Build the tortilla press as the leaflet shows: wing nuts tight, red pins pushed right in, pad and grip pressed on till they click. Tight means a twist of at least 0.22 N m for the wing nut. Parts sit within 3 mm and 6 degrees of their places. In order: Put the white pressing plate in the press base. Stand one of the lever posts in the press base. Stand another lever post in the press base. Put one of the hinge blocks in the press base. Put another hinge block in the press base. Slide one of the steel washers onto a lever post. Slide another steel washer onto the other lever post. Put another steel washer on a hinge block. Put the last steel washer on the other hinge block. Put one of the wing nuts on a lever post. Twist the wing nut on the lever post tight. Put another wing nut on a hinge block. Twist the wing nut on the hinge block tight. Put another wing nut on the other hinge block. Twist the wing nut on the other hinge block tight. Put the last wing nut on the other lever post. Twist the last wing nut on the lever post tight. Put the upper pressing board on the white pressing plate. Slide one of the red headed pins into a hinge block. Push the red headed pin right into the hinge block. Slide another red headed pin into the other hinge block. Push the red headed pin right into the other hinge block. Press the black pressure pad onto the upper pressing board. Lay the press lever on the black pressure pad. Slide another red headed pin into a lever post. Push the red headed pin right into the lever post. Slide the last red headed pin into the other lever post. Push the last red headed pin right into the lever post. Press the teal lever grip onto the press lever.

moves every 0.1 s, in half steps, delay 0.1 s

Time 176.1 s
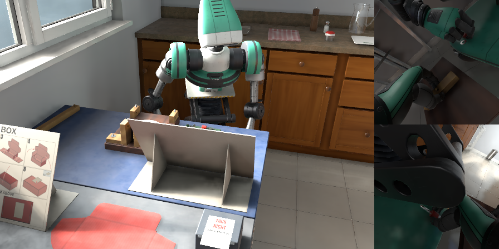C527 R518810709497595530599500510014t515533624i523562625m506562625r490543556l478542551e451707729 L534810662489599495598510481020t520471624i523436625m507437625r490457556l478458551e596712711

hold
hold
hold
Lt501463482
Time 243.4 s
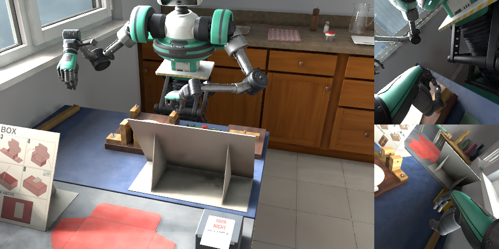C527 R375638623500600500494500400027t515526624i524568625m506568625r490540566l478539559e383638715 L483673633482596520566527430008t518469607i518438608m507455564r490458557l479459552e579643641

L499502502495500496500
L499502502494502494500
L499504502491502490500
L500506500488500487500
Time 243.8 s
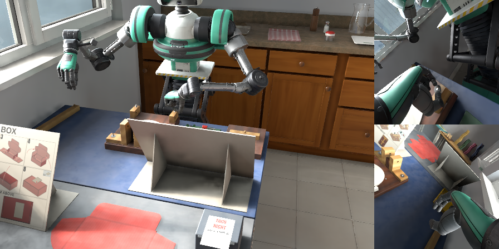C527 R375638623500600500494500400027t515526624i524568625m506568625r490540566l478539559e383638715 L483673633485598516567522429008t518469607i518439608m507455564r490458557l479459552e578642640

L499506502486500487500
L499506502486500487500
L499506502486500487500
L497504501487500489500
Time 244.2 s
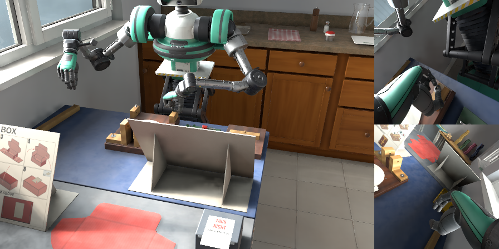C527 R375638623500600500494500400027t515526624i524568625m506568625r490540566l478539559e383638715 L484675633495600506568508427008t518469607i518439608m507455564r490458557l479459552e577642638

hold
L500500500
L500500500500500500500
hold
